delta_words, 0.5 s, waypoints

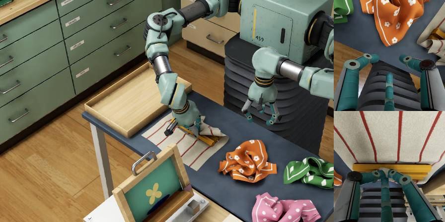R 34 1286 1362, 28 91 31, -33 -21 92, 9, tips 0 -18 140, 3 -7 146, -6 -10 146. L 256 1220 1331, -1 100 0, -96 -1 -26, 53, tips 0 34 147, 30 -17 147, -30 -17 147. Base. Camera 1324, -3 66 75, 100 5 0

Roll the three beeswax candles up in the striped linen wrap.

R down 1 open 34t500512494i461487461m541489461 L left 22 down 12 away 4 tipnear 4 cw 19 tipleft 6 close 25t500485498i488507498m513508498 B500500500
